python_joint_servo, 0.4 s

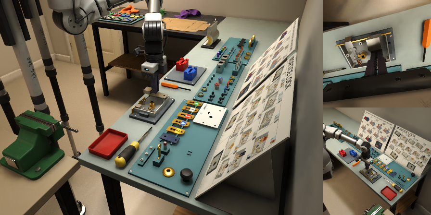R joints -66 104 98 133 85 75 116, 594 2 64, 0 0 -100, 3 100 0, 4. Torso joints 625. Camera 967 -723 529, -36 75 -56, 91 42 -2
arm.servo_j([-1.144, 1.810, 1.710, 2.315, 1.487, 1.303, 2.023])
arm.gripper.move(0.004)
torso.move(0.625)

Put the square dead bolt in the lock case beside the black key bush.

arm.servo_j([-1.171, 1.806, 1.727, 2.346, 1.506, 1.294, 2.019])
arm.gripper.move(0.000)
